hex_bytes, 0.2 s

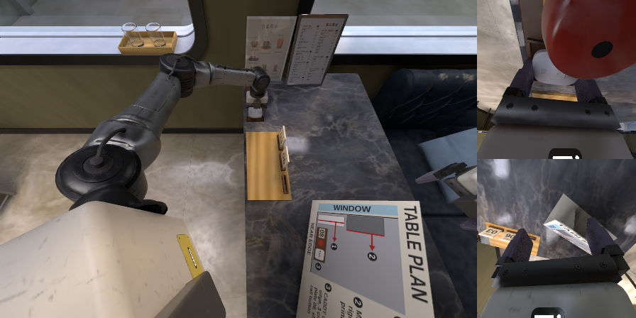R 439 333 61, 21 97 10, 45 0 -89, 94. L 85 635 549, 0 99 -15, 100 0 0, 72. Base. Camera 1414, 0 91 41, 100 0 0

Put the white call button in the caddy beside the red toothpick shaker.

8008008008008008000008057F9805800800800156800800800
